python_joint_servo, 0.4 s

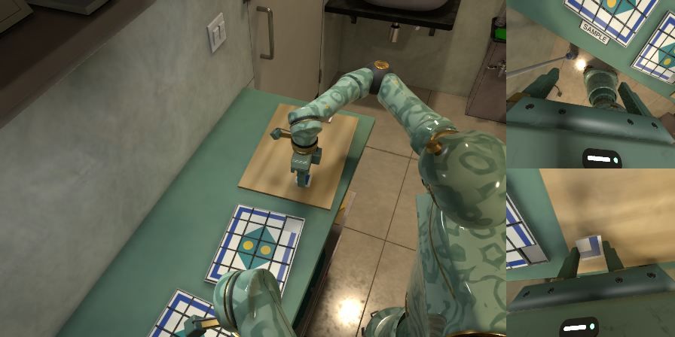R joints 110 65 -88 122 -124 116 26, 448 -289 909, 0 0 -100, -14 -99 0, 43. L joints 151 48 -111 102 164 -121 93, 477 250 1087, 1 0 -100, 1 -100 0, 110. Torso joints 202. Base. Camera 391 454 1801, 17 -64 -75, -98 -18 -8
right.servo_j([1.920, 1.141, -1.544, 2.133, -2.156, 2.021, 0.461])
right.gripper.move(0.043)
left.servo_j([2.640, 0.835, -1.936, 1.784, 2.855, -2.117, 1.628])
left.gripper.move(0.110)
torso.move(0.202)
base.move(0.000, 0.000, 0.000)

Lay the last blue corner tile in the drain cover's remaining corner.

right.servo_j([1.879, 0.878, -1.500, 2.095, -2.158, 2.025, 0.690])
right.gripper.move(0.039)
